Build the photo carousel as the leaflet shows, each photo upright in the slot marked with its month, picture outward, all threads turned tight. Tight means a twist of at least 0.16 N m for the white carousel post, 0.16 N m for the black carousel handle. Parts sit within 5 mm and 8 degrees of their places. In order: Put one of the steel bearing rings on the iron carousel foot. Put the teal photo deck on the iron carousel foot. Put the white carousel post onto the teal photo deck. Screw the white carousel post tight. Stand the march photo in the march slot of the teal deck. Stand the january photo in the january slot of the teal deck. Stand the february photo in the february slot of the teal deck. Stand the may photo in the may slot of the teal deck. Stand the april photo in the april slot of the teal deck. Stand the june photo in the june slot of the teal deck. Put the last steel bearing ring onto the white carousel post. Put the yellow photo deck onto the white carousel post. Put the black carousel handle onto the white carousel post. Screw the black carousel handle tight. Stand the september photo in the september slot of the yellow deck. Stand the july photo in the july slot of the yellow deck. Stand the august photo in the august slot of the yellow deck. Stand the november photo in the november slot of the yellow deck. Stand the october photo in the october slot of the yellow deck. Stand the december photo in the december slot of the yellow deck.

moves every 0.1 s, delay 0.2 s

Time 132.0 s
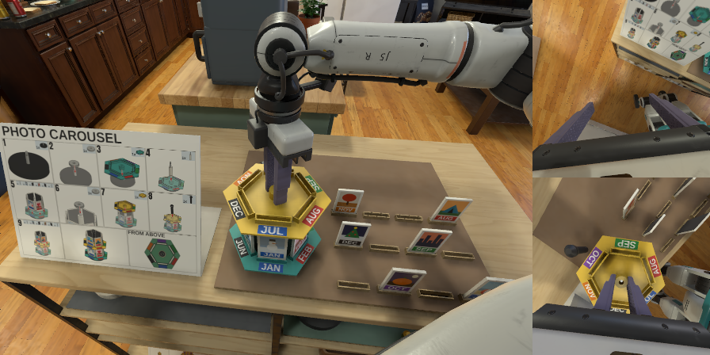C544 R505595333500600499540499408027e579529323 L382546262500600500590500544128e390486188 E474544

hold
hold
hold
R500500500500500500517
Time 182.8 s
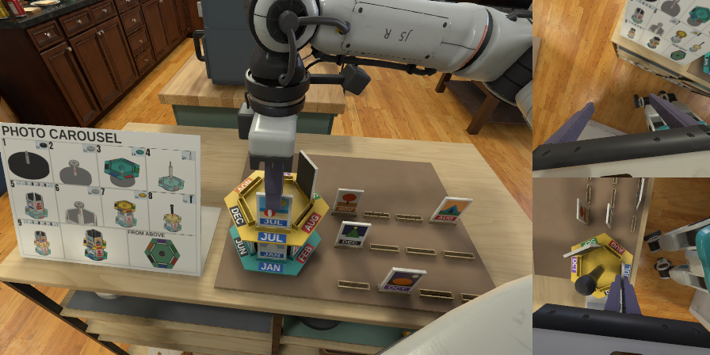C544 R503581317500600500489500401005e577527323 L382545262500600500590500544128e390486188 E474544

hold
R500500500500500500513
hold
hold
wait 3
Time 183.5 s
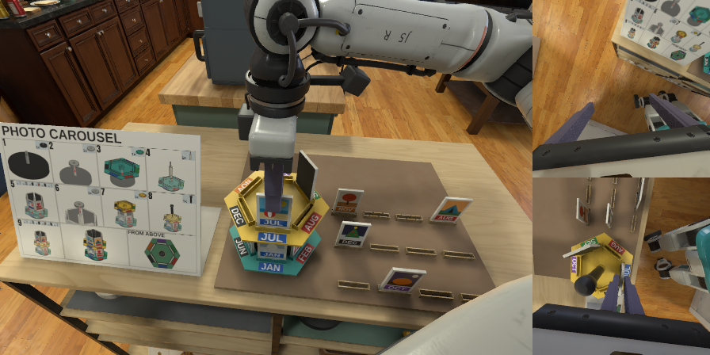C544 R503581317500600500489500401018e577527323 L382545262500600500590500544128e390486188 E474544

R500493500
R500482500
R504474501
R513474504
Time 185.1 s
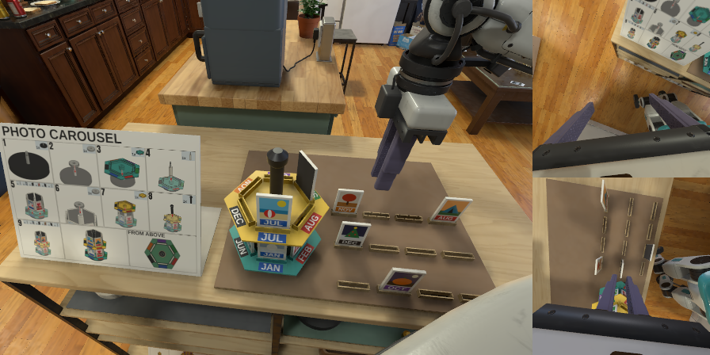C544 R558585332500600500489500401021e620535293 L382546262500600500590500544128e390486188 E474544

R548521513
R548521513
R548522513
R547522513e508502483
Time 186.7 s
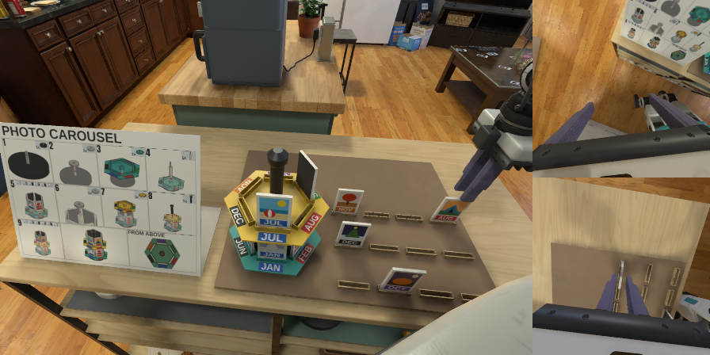C544 R609608346500600500489500401021e630536274 L382545262500600500590500544128e390486188 E474544

R500520500
R500517500
R500510500
hold
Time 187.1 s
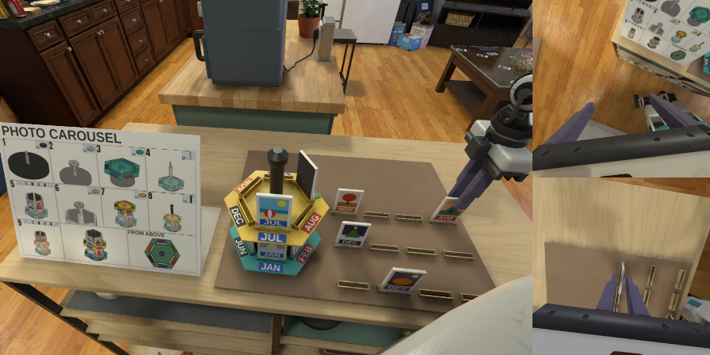C544 R609616347500600500489500401021e630536275 L382545262500600500590500544128e390486188 E474544

hold
R500499500500500500479
hold
hold
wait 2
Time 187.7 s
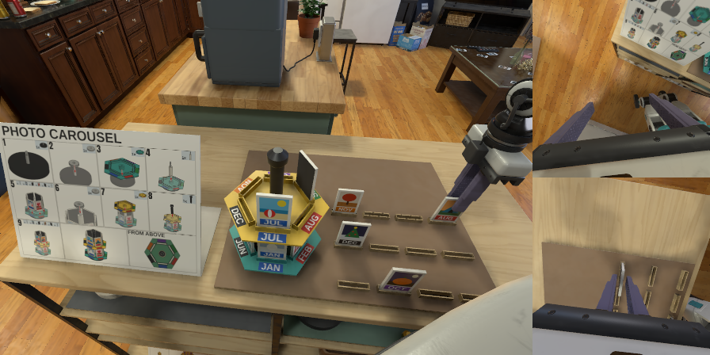C544 R609616347500600500489500401019e630536275 L382545262500600500590500544128e390486188 E474544

hold
hold
R500495500
R499488500
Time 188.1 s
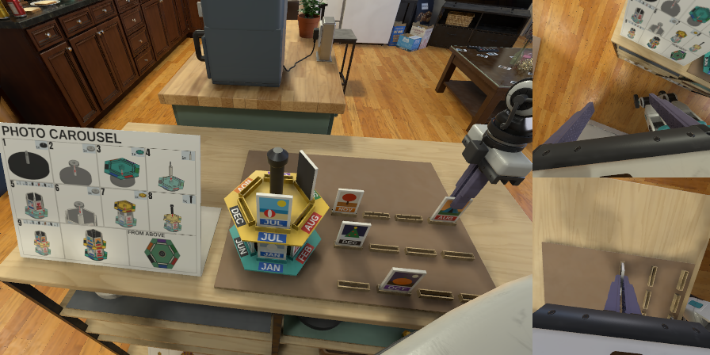C544 R609616347500600500489500401005e630536275 L382545262500600500590500544128e390486188 E474544

R496479499
R490471497500499500500
R478468494500496500500
R465468491499493500500
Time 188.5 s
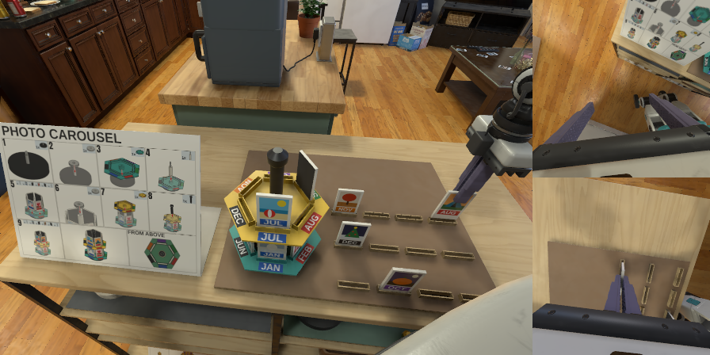C544 R607607346500600500489500401005e630536274 L382545262500600500590500544128e390486188 E474544

R458471490499489500500
R456475489499485500500
R456479489500483500500
R457481489500482501500
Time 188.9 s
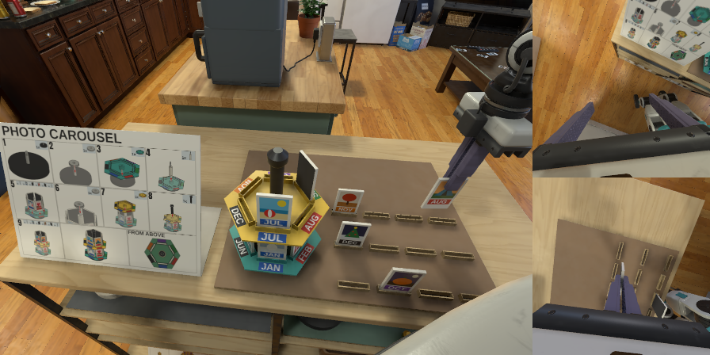C544 R590594342501600500506500400005e629535278 L382545262500600500590500544128e390486188 E474544

R457482490499481501500
R457483490499481500500
R457484489499482500500
R456484489499482501500
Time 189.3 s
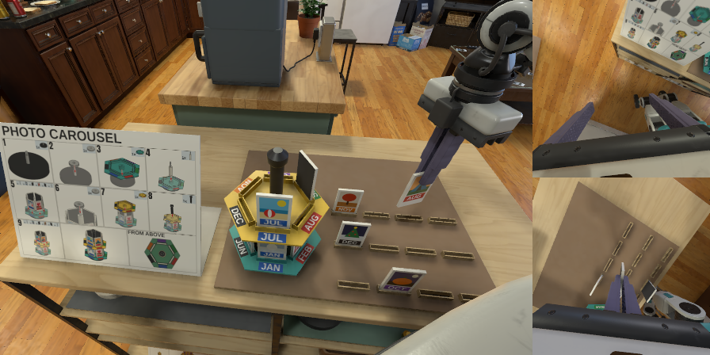C544 R571586337501600500534500406005e624535287 L382545262500600500590500544128e390486188 E474544

R456484489500482501500e481493527 Le500500499
R456485489500482500500
R456485489500482500500
R455487489499482501500
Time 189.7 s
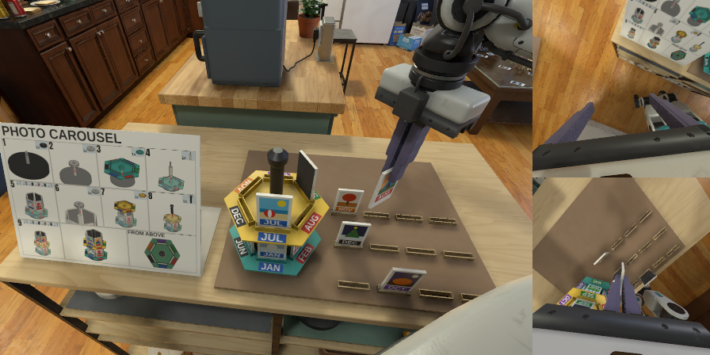C544 R551579332501600501559500419005e615533300 L382545262500600500590500544128e390486188 E474544

R453487489499483501500
R451488488500486500500e463488528
R454492488500491500500
R460497490500495501500
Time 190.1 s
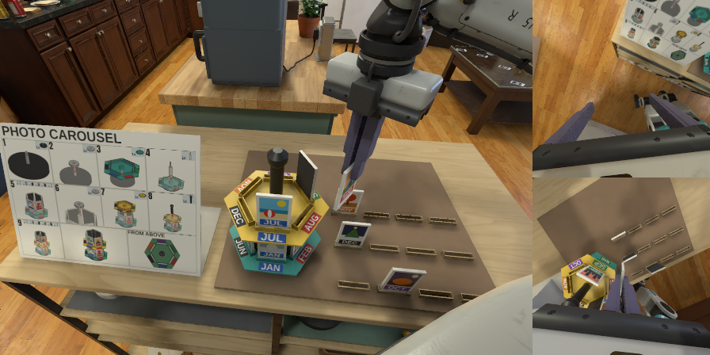C544 R530573327501600500577499436005e600528313 L382545262500600500590500544128e390486188 E474544

R473506494500497501500
R486512497500499501500
R495509498
hold
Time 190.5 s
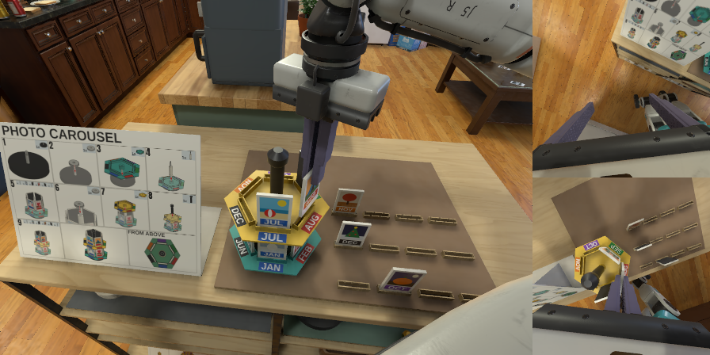C544 R518575324501600500580499441005e590527319 L382545262500600500590500544128e390486188 E474544

hold
hold
R501503501
R502506501
R501507500
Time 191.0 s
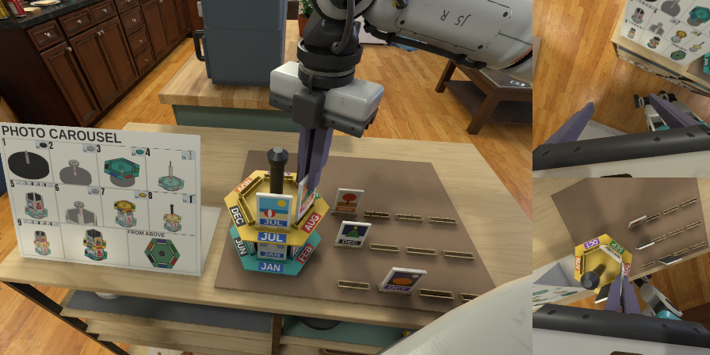C544 R517576324500600500580500440005e590528319 L382545262500600500590500544128e390486188 E474544

R500507500
R500508500
R500509500
R500506500500499500500
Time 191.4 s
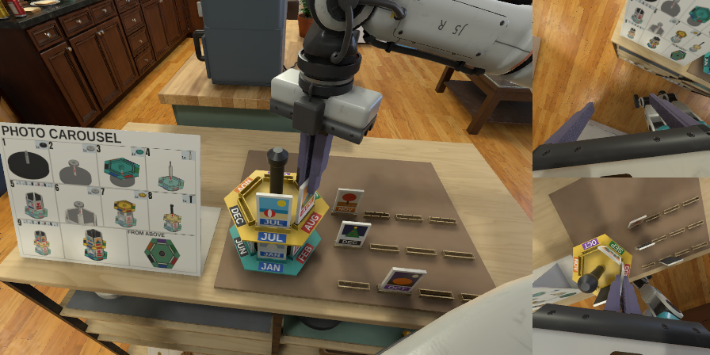C544 R518579324500600500580500440005e591529318 L382545262500600500590500544128e390486188 E474544

hold
R500500500
hold
hold
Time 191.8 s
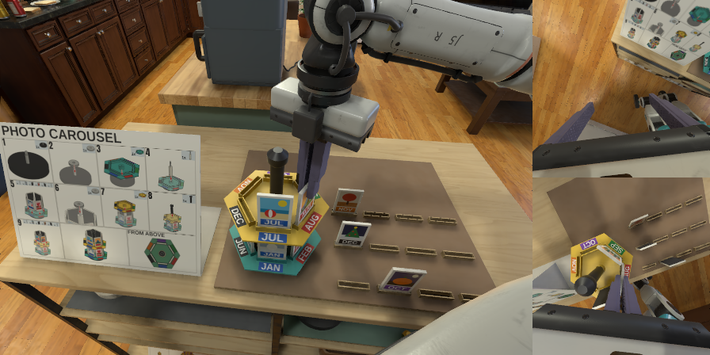C544 R518581324500600500581500441005e591530318 L382545262500600500590500544128e390486188 E474544

hold
R500500500500500500513
hold
hold
hold
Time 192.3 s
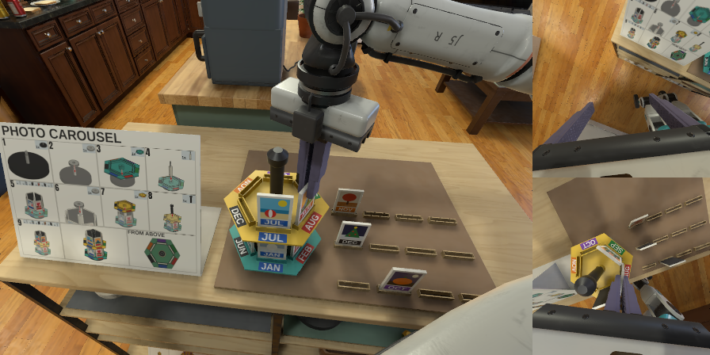C544 R518581324500600500581500441006e591530318 L382545262500600500590500544128e390486188 E474544

hold
R500493500
R500483500
R502476502500501500500
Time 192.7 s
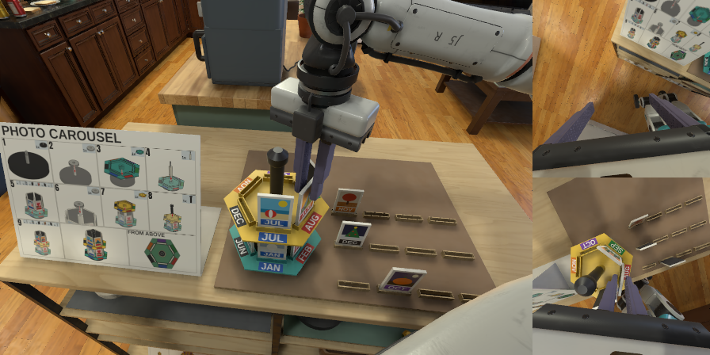C544 R518579324500600500581500441018e591530318 L382545262500600500590500544128e390486188 E474544

R506474505
R514482513500506500500
R524496522500512500503
R532509530500520500500e524505487
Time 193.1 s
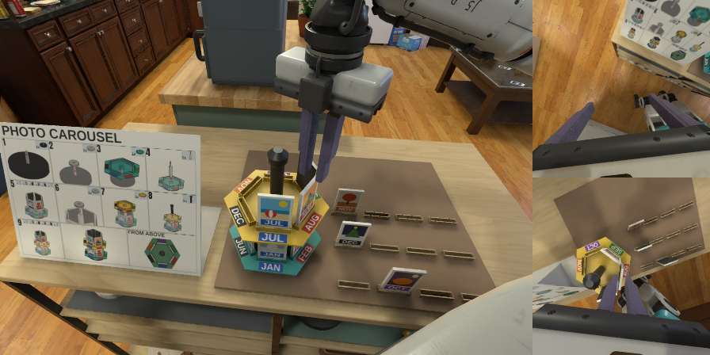C544 R521570327500600500578500438018e592527318 L382545262500600500590500544128e390486188 E474544

R536519533500530500504e525506485
R536526533501535500500
R534531531501536500500
R531536528500536499500
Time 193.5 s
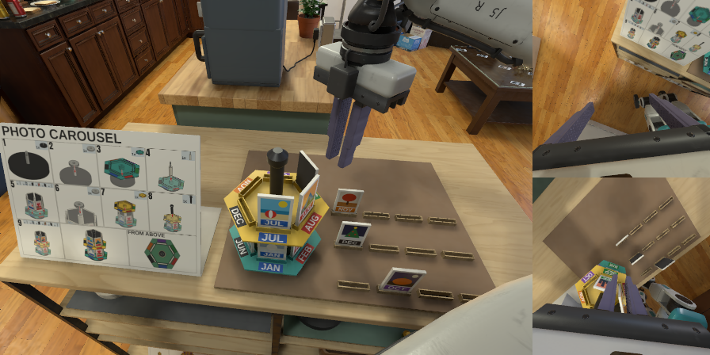C544 R536578340500600500546500411022e602530311 L382545262500600500590500544128e390486188 E474544

R527541525500534499500
R520542519501527500500
R513541512501518500500
R507535507501510500500
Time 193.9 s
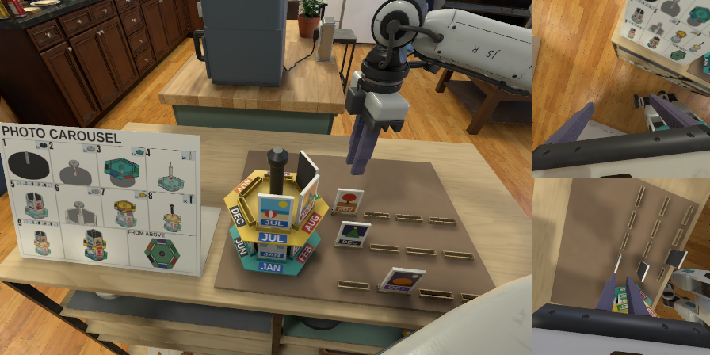C544 R548595351500600499498499400022e608535307 L382545262500600500590500544128e390486188 E474544

R503527504
R501516501
R500507500
hold
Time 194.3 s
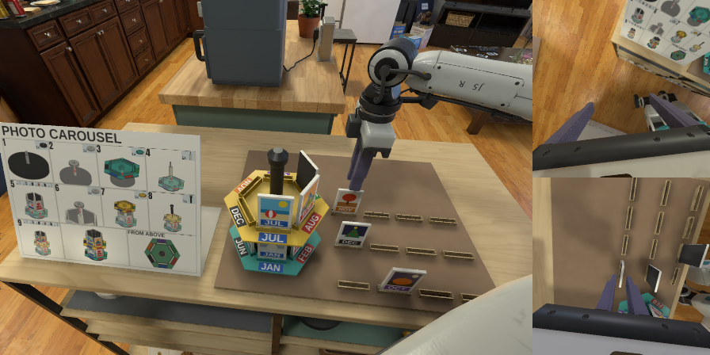C544 R550608353500600500489500401022e609538306 L382545262500600500590500544128e390486188 E474544

hold
R499501499
R499509499
R500518499
R500520500
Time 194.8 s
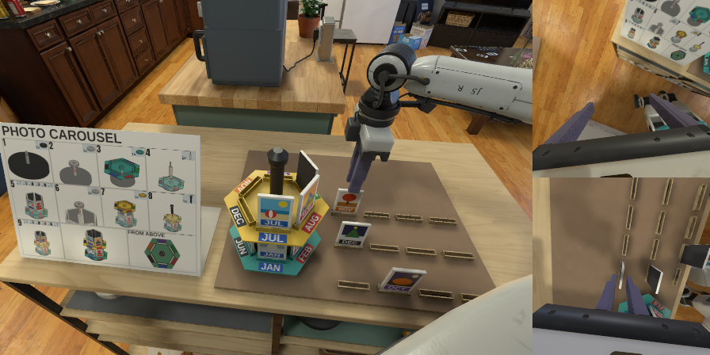C544 R550609353500600500489500401022e609539307 L382545262500600500590500544128e390486188 E474544

R500516501500500500478
R500509500
hold
hold
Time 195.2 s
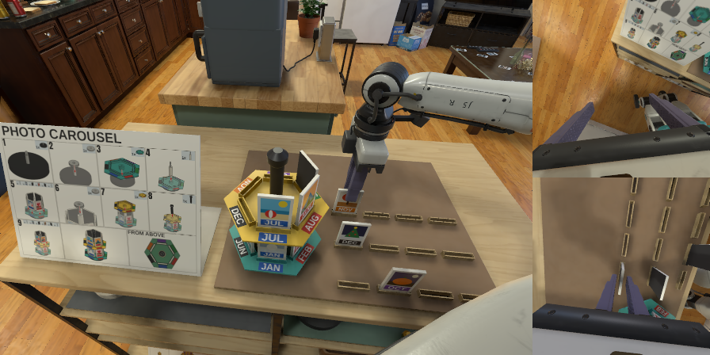C544 R550616353500600500489500401022e608541307 L382545262500600500590500544128e390486188 E474544

R500500500
hold
R500499500
R500494500
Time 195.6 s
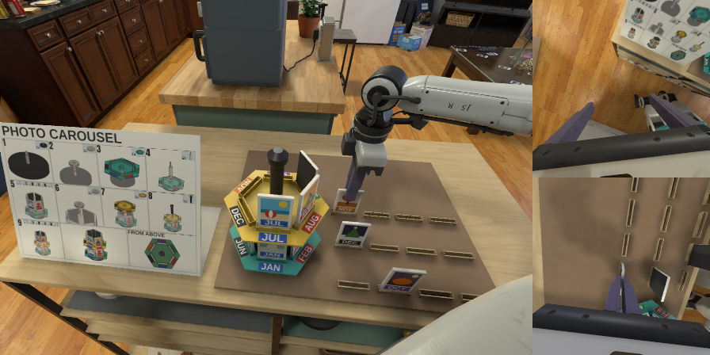C544 R550616353500600500489500401005e608541307 L382545262500600500590500544128e390486188 E474544

R500487500
R499477500500501500500
R496466502500503500500e498489503
R489456507500511500500
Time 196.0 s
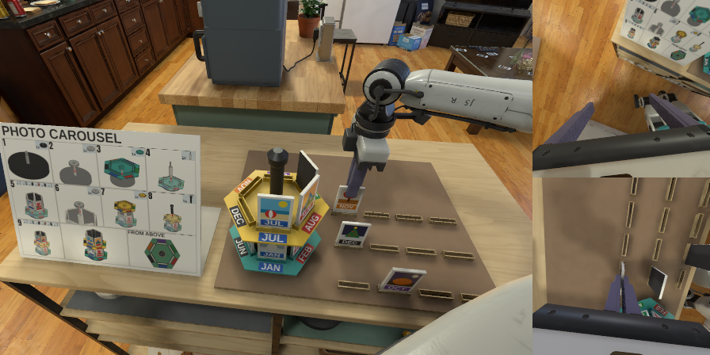C544 R549609353500600500488500401005e609539306 L382545262500600500590500544128e390486188 E474544

R480451511500522500500
R471457516499534499500
R464466521500543499500
R459475522501546500500
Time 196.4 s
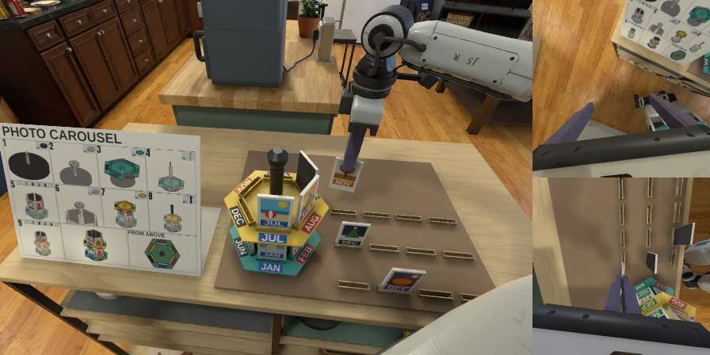C544 R541591358500600500457500410005e600534313 L382546262500600500590500544128e390486188 E474544

R457481520501547500500e457487520
R455482511501548500500
R454481502501548500500
R456481489501547500500
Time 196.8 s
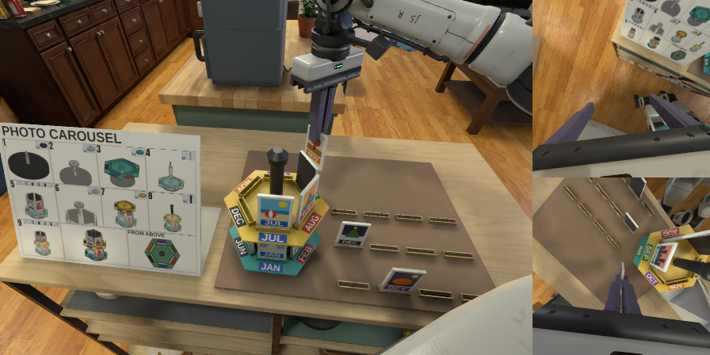C544 R520580365501600500405500470005e581529322 L382545262500600500590500544128e390486188 E474544

R459482478501547501500
R462483467501545501500
R466486461500541500500
R470493462499530500500
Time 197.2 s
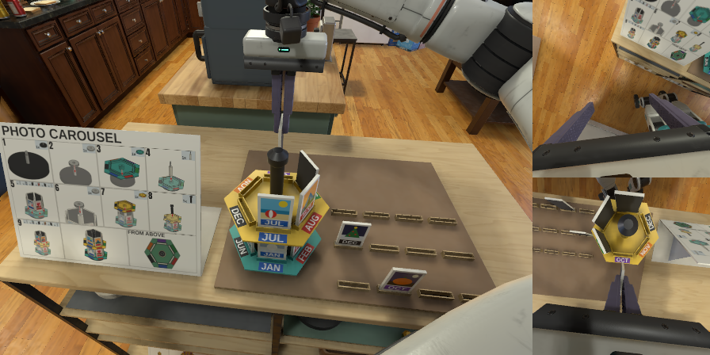C544 R504573357500600501405500531005e569524325 L382545262500600500590500544128e390486188 E474544

R474501468499518500500
R483510480499509501500
R493516491e499503501
R499512497
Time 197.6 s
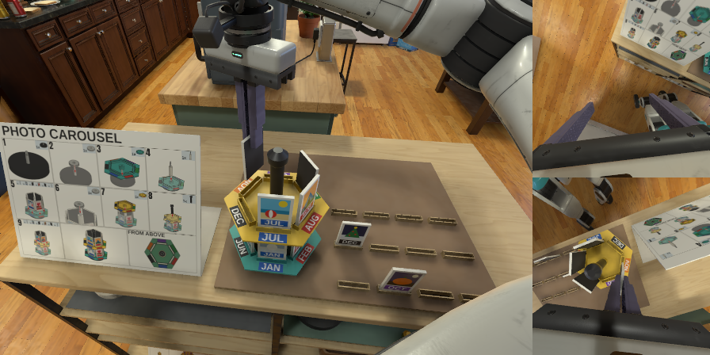C544 R492574343500600501419500559005e563523325 L382546262500600500590500544128e390486188 E474544

R500504500500500500500
hold
hold
R501502499500499500500
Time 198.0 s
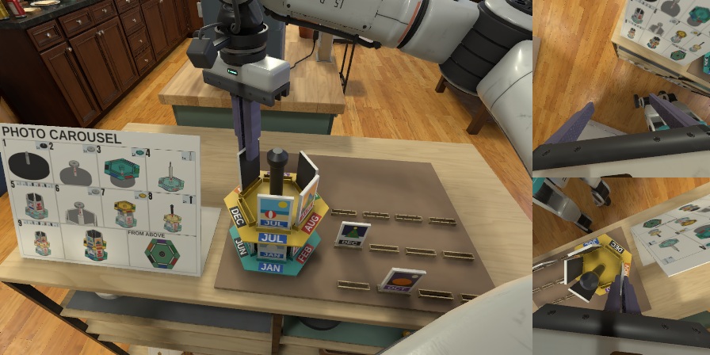C544 R492576342500600500419500559005e564524325 L382546262500600500590500544128e390486188 E474544

R501505499500498501500
R500507499
R500507500
R500508500
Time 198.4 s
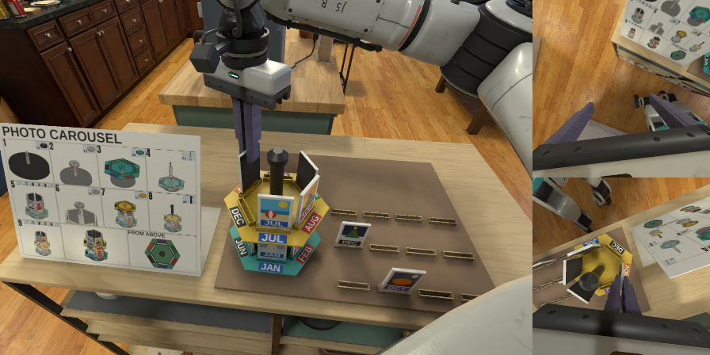C544 R492578342499600500418499558005e565525325 L382546262500600500590500544128e390486188 E474544

R500508500
R500505500
hold
hold
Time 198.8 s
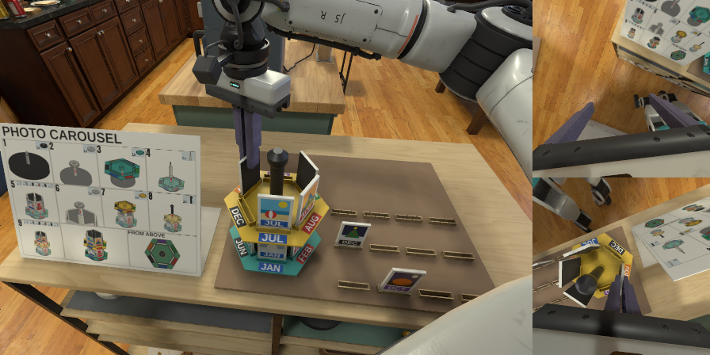C544 R492581342499600500418499558005e565527326 L382546262500600500590500544128e390486188 E474544

R500500500500500500513
hold
hold
hold
R500498500
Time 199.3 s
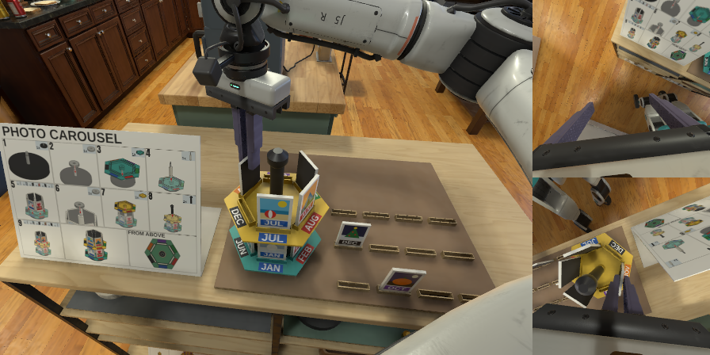C544 R492581342499600500418499558018e565527326 L382546262500600500590500544128e390486188 E474544

R500488500
R501475499
R505463497500501500500
R511458494500502500500e508473493
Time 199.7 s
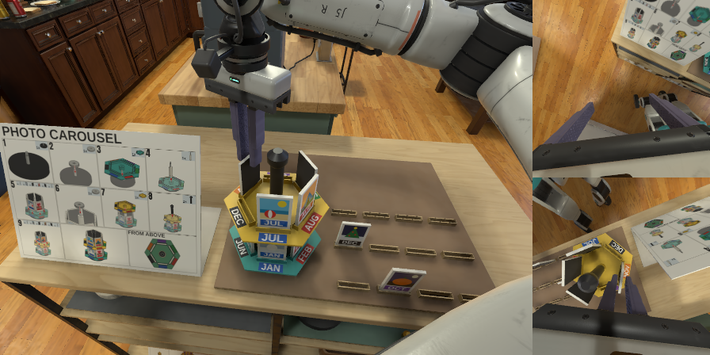C544 R492576342499600500418499558018e565524325 L382546262500600500590500544128e390486188 E474544

R523465488500505501500e525471489
R535476482500509503500e540479486
R541490478500513504500
R543501477499516504503
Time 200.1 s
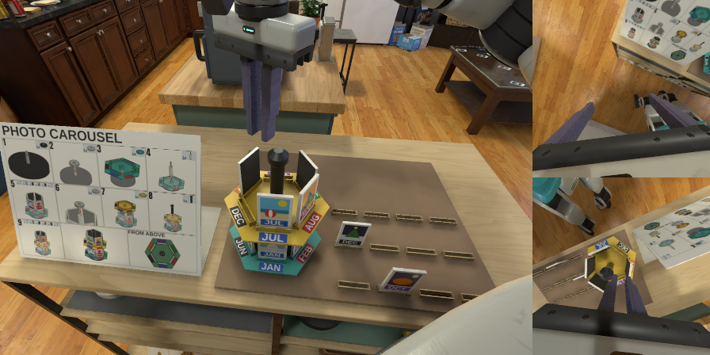C544 R504560336496600501425496566018e575513321 L382546262500600500590500544128e390486188 E474544

R541508478498517505500
R539511479498517505500
R539514479498518505500
R538516480497518505500
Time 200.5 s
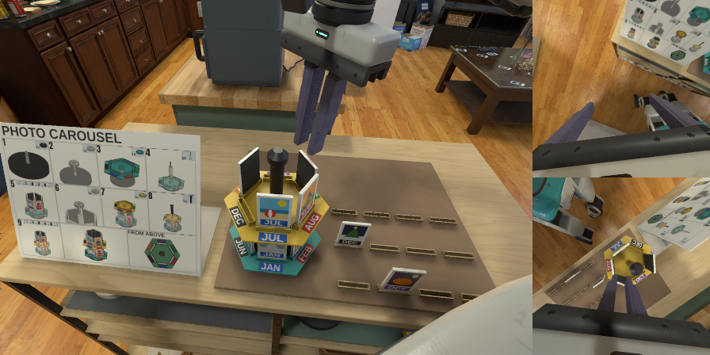C544 R522563326488599502445491583021e598519312 L382545262500600500590500544128e390486188 E474544

R537518480497518505500
R537519480497518504500
R536521480496517505500
R534523481496517505500
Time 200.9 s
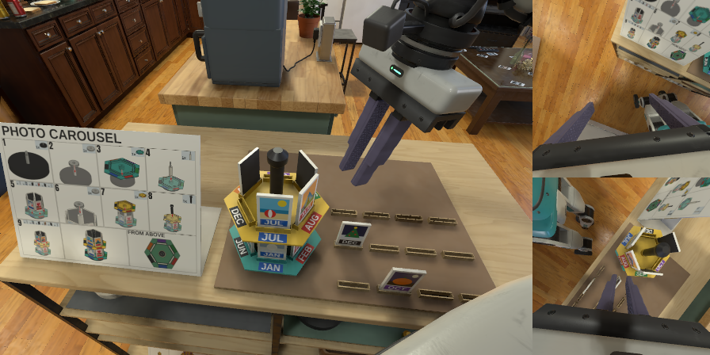C544 R537570318481598503468491594021e617529296 L382545262500600500590500544128e390486188 E474544

R533525482496517505500
R532527483495517505500
R532533484495515504500e517526439
R530538485496513504500e509524439
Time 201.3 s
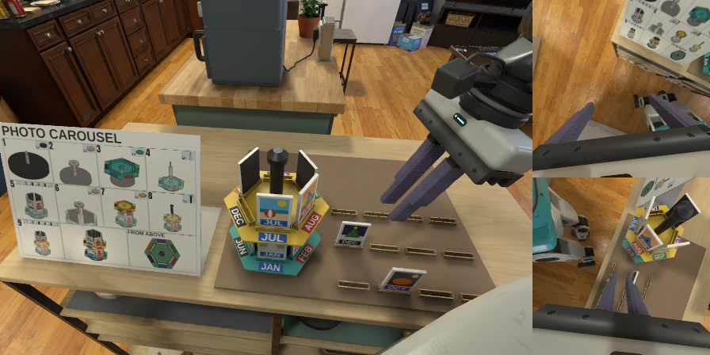C544 R552581310473596503495495600021e631541271 L382545262500600500590500544128e390486188 E474544

R523541487498510503500e503516446
R517541490499506501500e500508459
R510535495499503500500e500502476
R505527498e500500489
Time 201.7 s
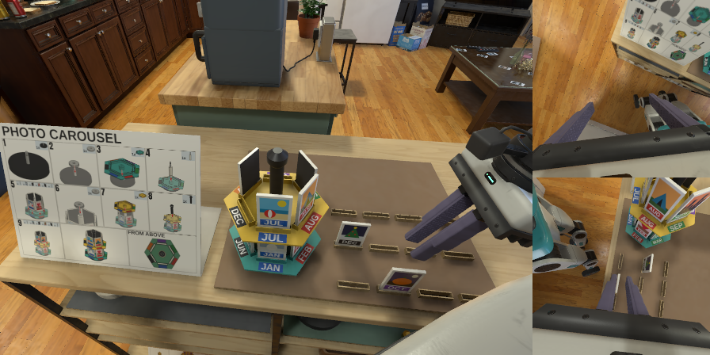C544 R562599304469595504510499599021e633548248 L382546262500600500590500544128e390486188 E474544

R502515499
hold
hold
hold
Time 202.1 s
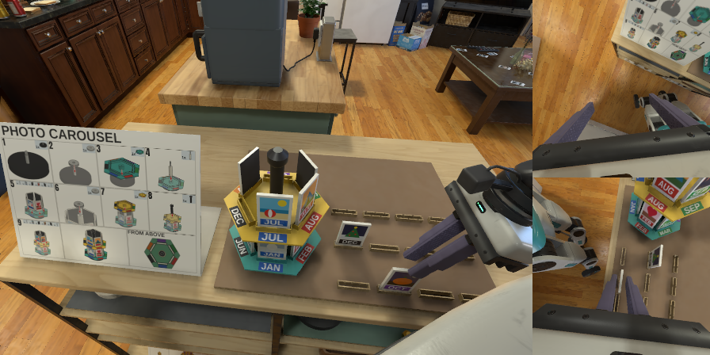C544 R563606304469595503511500599021e633548245 L382545262500600500590500544128e390486188 E474544

R501509501
R502519501
R501521500
R500517500500500500479
R500509500
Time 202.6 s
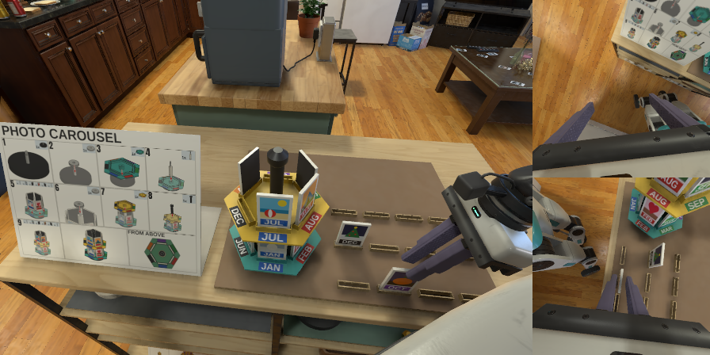C544 R564613304470595503511500599021e633547244 L382545262500600500590500544128e390486188 E474544

hold
hold
hold
hold
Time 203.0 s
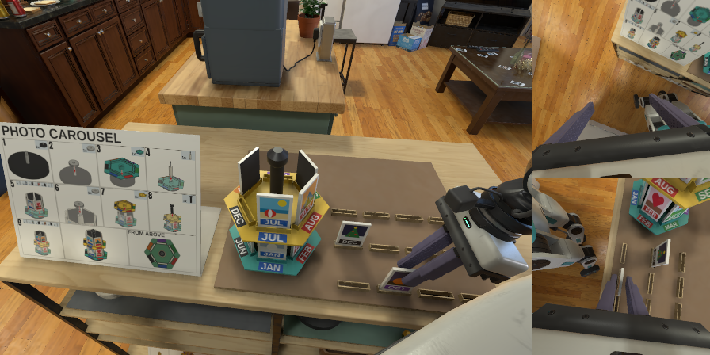C544 R564615304470595503511500599005e633547245 L382545262500600500590500544128e390486188 E474544

R500499500
R500494500
R500488500e499504499
R499480500e499505501
